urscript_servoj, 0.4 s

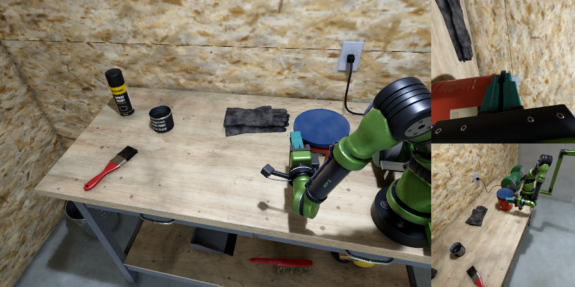R joints -41 37 -20 132 138 -102 103, 311 -101 166, 17 -99 3, 5 4 100, 9. Camera 336 543 737, 23 -70 -68, -97 -24 -8
servoj([-0.7076, 0.6391, -0.3404, 2.3055, 2.4166, -1.7749, 1.7947])
rq_move(230)

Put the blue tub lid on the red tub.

servoj([-0.7050, 0.6371, -0.3374, 2.3059, 2.4143, -1.7684, 1.7902])
rq_move(184)
